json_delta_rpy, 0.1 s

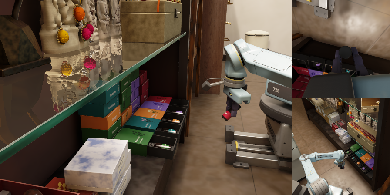R 425 -6 89, -1 -10 -100, 12 99 -10, 23. Base. Camera 982 710 417, -32 -90 -31, -94 33 0

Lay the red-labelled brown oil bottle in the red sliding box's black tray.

{"arm": {"position": {"x": 0.4, "y": -21.6, "z": 0.8}, "rotation": {"roll": -0.7, "pitch": -1.8, "yaw": -3.6}, "grip": 0.00}, "base": {"forward": -0.3, "left": 0.1, "turn_left": 0.0}}
